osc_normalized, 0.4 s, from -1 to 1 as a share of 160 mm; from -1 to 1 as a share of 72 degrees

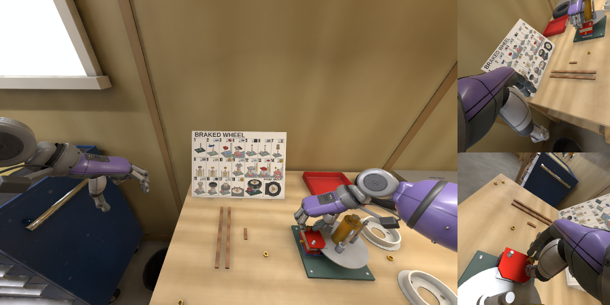R 442 -248 916, 0 0 -100, 21 98 0, 17, tips 15 31 124, 24 63 125, 6 62 125, -10 40 65. L 422 270 1068, 0 0 -100, -70 71 0, 75, tips 15 -2 125, 24 -92 126, 7 -92 126, -10 -40 66. Base. Head 1 33. Camera 159 2 1374, 84 2 -54, 2 -100 0

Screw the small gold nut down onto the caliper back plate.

[0.001, 0.003, 0.000, -0.001, -0.003, 0.652, 0.65, 0.000, 0.000, 0.000, 0.000, 0.000, 0.000, 0.000, 0.000, 0.000, 0.000, 0.000, 0.000, 0.000, 0.000, 0.000, 0.000, 0.000, 0.000, -0.55, 0.000, 0.000, 0.000, 0.000, 0.000, 0.000, 0.000, 0.000, 0.000, 0.000, 0.000, 0.000, 0.000, 0.000, 0.000, 0.000, 0.000]
